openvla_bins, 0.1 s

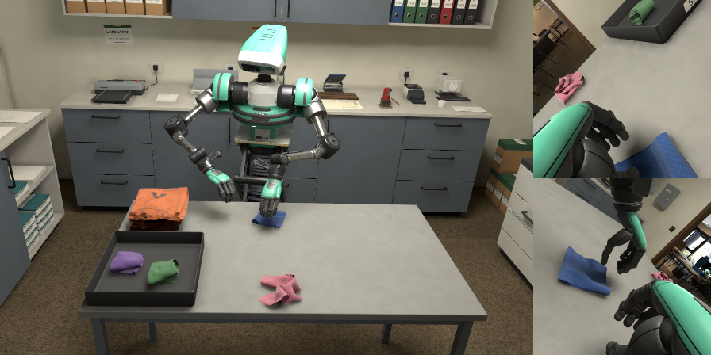R -168 88 1940, 19 95 26, 76 2 -64, 26, tips 15 26 125, 21 68 125, 4 68 125, -13 68 122, -28 70 110. L -2 140 1879, -5 91 42, 29 -39 87, 35, tips 15 -22 124, 21 -72 125, 4 -72 125, -13 -72 122, -27 -74 109. Base. Camera 1012, 3 -90 -44

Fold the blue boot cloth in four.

128 128 128 128 128 128 71 128 128 128 128 128 128 128 128 128 128 128 128 128 128 128 129 124 132 131 128 127 83 127 131 128 128 127 128 128 128 128 128 128 128 128 128 128 128 128 128
